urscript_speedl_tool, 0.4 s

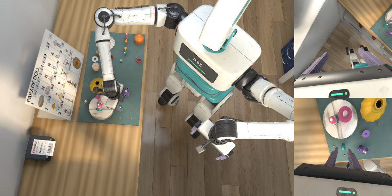R -121 1350 434, 10 99 -3, 31 0 95, 40. L 258 1033 172, 0 100 0, -69 0 73, 128. Base. Camera 1436, 2 94 33, 100 -2 0

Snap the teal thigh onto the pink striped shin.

speedl(in_tool([0.008, -0.001, 0.069, 0.00, 0.00, 0.00]), a=5) # right
rq_move(175) # right
speedl(in_tool([0.000, 0.000, 0.000, 0.00, 0.00, 0.00]), a=5) # left
rq_move(0) # left
set_base([0.000, 0.000, 0.000])
